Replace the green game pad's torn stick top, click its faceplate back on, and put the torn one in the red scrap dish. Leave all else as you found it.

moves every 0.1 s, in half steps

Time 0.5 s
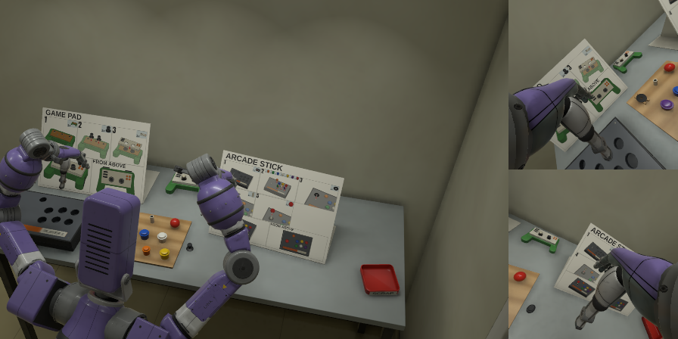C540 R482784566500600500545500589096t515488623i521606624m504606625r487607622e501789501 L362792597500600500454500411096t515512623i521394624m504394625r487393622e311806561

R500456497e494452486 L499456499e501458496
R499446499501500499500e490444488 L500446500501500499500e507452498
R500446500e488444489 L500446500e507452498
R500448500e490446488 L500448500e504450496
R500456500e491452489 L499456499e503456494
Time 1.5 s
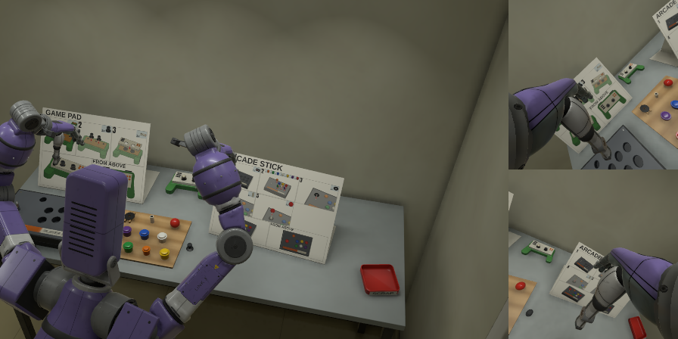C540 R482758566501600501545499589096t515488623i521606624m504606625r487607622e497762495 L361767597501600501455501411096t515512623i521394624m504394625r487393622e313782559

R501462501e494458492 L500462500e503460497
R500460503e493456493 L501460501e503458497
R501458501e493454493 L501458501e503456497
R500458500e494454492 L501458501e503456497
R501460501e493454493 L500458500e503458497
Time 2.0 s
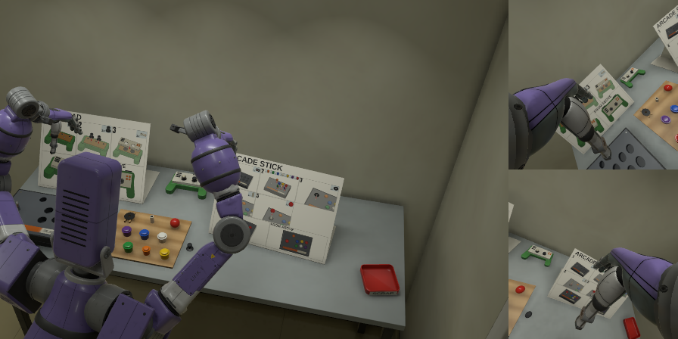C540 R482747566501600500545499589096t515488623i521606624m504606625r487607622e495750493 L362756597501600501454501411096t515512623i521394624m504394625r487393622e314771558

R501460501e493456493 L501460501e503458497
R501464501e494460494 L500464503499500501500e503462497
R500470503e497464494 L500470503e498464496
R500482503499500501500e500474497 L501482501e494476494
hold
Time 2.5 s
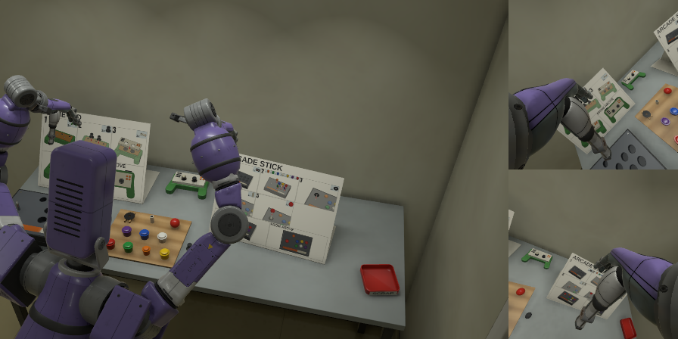C540 R482740567500600500545500589096t515488623i521606624m504606625r487607622e493740492 L362748598500600500454500411096t515512623i521394624m504394625r487393622e314761557

R501500501
hold
L500498500
L500498500
B501501500
B508505500
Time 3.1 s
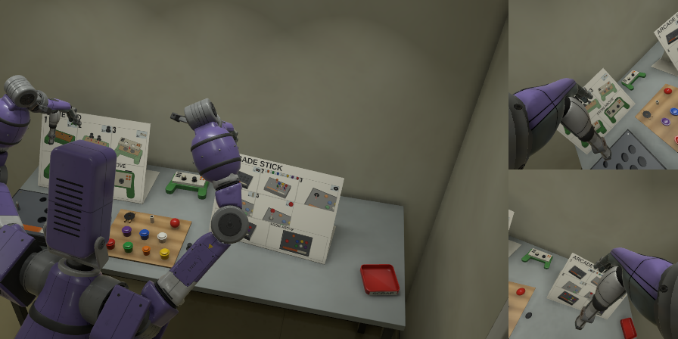C540 R482740567500600500545500589096t515488623i521606624m504606625r487607622e493739492 L362748598500600500454500411096t515512623i521394624m504394625r487393622e314761557

B520512499
B534520499
B543526499
B546527499
B542525498
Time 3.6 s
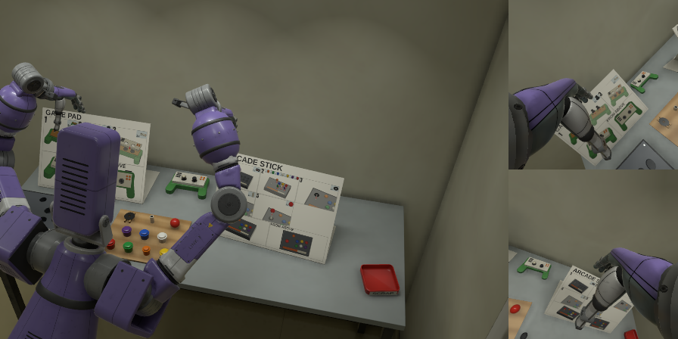C540 R481740588500600500546500589096t515488623i521606624m504606625r487607622e492739512 L361749619500600500454500411096t515512623i521394624m504394625r487393622e313761578

B533520498
B519511499
hold
hold
hold
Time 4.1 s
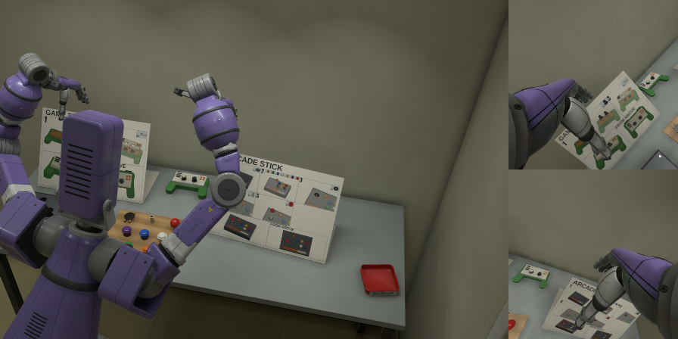C540 R481740598500600500546500589096t515488623i521606624m504606625r487607622e492739522 L361749630500600500454500411096t515512623i521394624m504394625r487393622e312761589

hold
hold
hold
hold
hold
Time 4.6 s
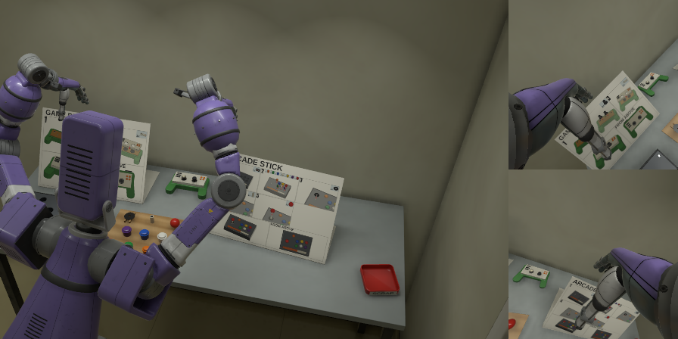C540 R481740597500600500546500589096t515488623i521606624m504606625r487607622e492739522 L361748629500600500454500411096t515512623i521394624m504394625r487393622e312761588

hold
hold
Le493490493
Le486484486
Le480482481
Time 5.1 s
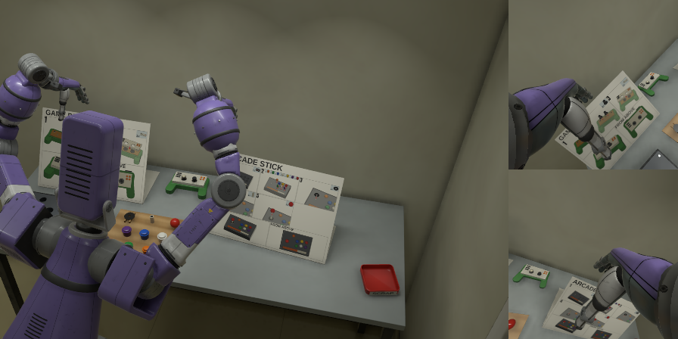C540 R481740598500600500546500589096t515488623i521606624m504606625r487607622e492740522 L361748630500600500454500411096t515512623i521394624m504394625r487393622e311759587

Le480482481
Le481484482
Le484484482
hold
hold
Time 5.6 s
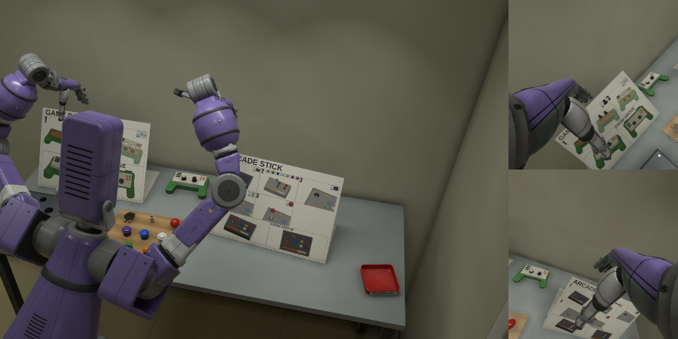C540 R481740597500600500546500589096t515488623i521606624m504606625r487607622e492740522 L361748630500600500454500411096t515512623i521394624m504394625r487393622e307755583

hold
hold
Rt502501500i500501499
Rt527518502i501506497m500506499r500502499
Rt554548492i503523488m500519496r499511496
Rt557576473i504530481m500534487r497525488
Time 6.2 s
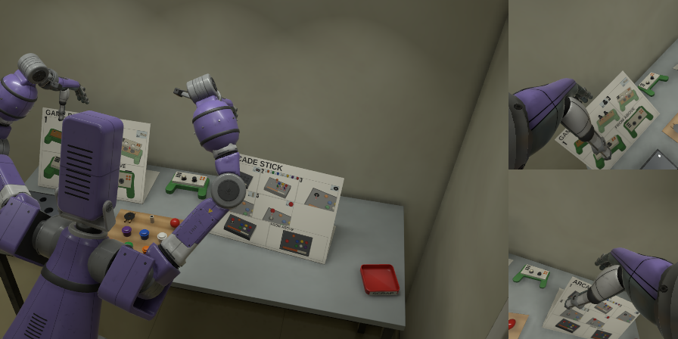C540 R481740597500600500546500589089t555515623i523620618m504619623r487613619e492739522 L361748630500600500454500411096t515512623i521394624m504394625r487393622e307755583

Rt527590455i504527479m500534484r496529483
Rt491574457i503515486m501527482
Rr498510492
Rt483517491r499505495
Rt493501503i501495505m500484512r500497502
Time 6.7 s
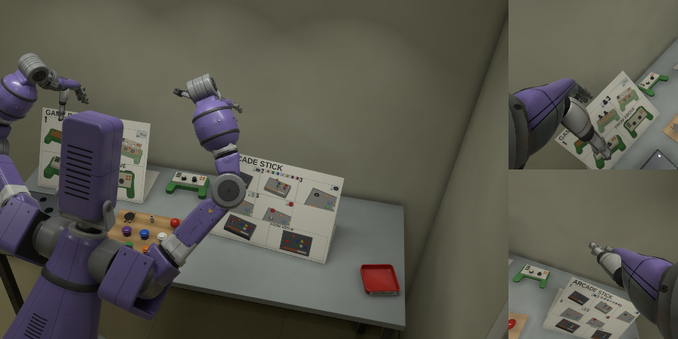C540 R481740597500600500546500589030t560602575i526640600m505652604r483640603e492739522 L361748630500600500454500411096t515512623i521394624m504394625r487393622e307755583

Rt493491512i502488511m500430521r502458519
Rt487483517i502476518m500394489r505410502
Rt479482514i502479514m501411450r507405458
Rt481487508m500456441r506440441
Rt488492504i500491504
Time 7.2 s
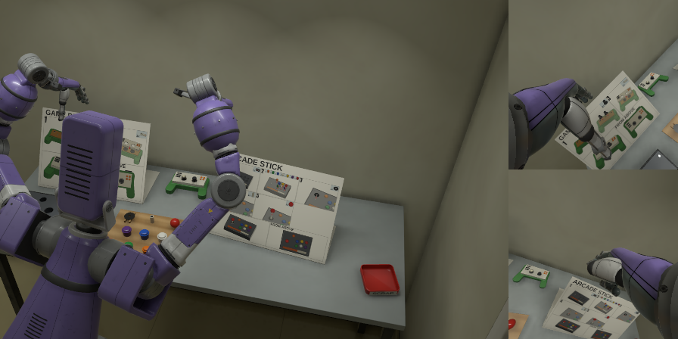C540 R481740597500600500546500589000t538583594i529616618m505541576r490537576e492739522 L361748630500600500454500411096t515512623i521394624m504394625r487393622e307755583

Rt496497499i500494503
Rt498497500m500500496r500501494
Rt500497500
Li501500500r500505501
Lm501500500r500528499
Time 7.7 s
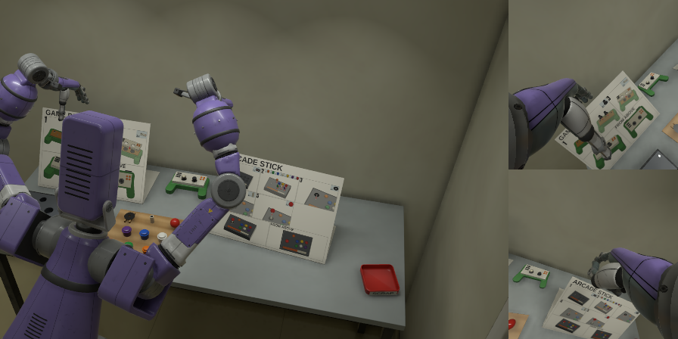C540 R481740597500600500546500589000t533578594i529610621m505540564r490537559e492739522 L361748630500600500454500411096t515512623i521394624m504394625r487394622e307755583

Rt499500500 Li502500500m502500500r501560478
Lr502559452
Lr504536447
Lr502509465
Lr500501490
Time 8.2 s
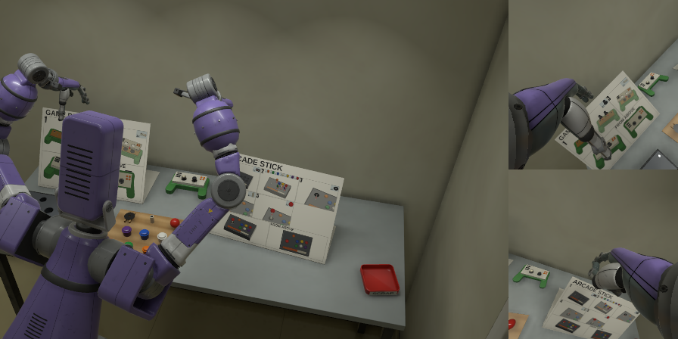C540 R481740597500600500546500589000t533578594i529610621m505540564r490537559e492739522 L361748630500600500454500411096t515512623i523394624m506394625r490460568e307755583

Lr500500497
R497504494 L507502501t500496501i501507501m500504500
R488514480501500501500 L526506502t500490501i501513501m500510500
R477524467503500503500 L547510506500498500500t500489501i500513501m500512500
R468534455503502506500 L564516508t500494500i500505500m500511500
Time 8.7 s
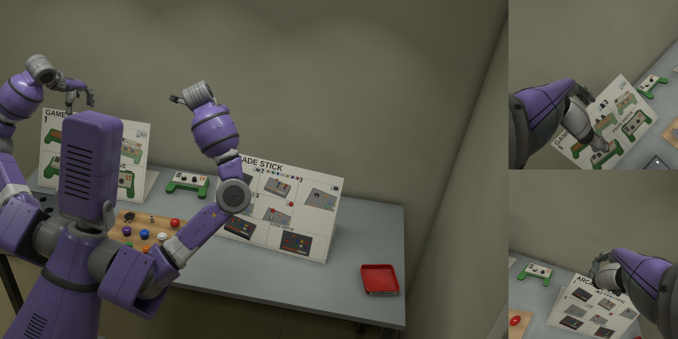C540 R477744593499600502546499589000t533578594i529610621m505540564r490537559e495742520 L368750630500600500455500411081t515502624i524408626m506404625r490460567e309755585

R462546447502502507500 L575524511500498500500t500495500i500502500m500505500e532492519
R455558443504502507500 L588532512501496499500t500496501i500502500m500501500r500500499e542490523
R452568443506502508500e537524455 L595534513t500485501i500508500m500505500r500499498e549492524
R448578445504502510500e533524457 L601540513503496500500t500497500i500501500m500502500r500500499
R449582455505502513500e528534471 L598540513503496500500t500489500i500504500m500506500r500500499
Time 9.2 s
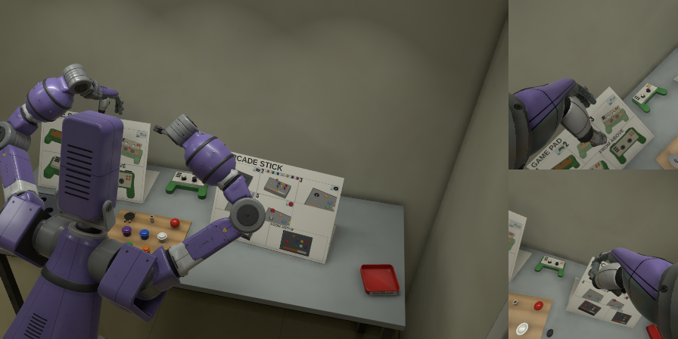C540 R466759579493600506548498588000t532578594i529610621m505540564r490537559e505749510 L390758633500600501457501410065t515492625i524413626m506410625r490459565e321753591

R451590467506502514500e524542481 L598544516501496499500t500506499i500496500m501498500r500500501
R456594480507502513500 L598548516501494499500r500500501
R460596492507504513500 L594548515501494499500
R466600506506504514500 L592550516501496499500m500499500
R474600522507502513500 L591554518501496499500
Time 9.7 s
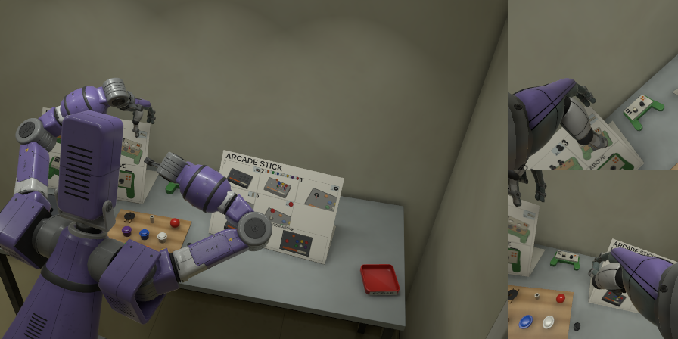C540 R453787576481597515551497586000t532578594i529610621m505540564r490537559e510762508 L418772638501600501462501408073t515497624i524409626m507409625r490460566e339754597

R480600536507502513500 L592560516501494499500
R486594547509502511500 L588560515503494500500
R490592557507502510500 L587564516503494500500
R499586565507504510500e493552519 L582568518501492499500e572520503
R504580571507504510500 L578574519501492499500e568524498
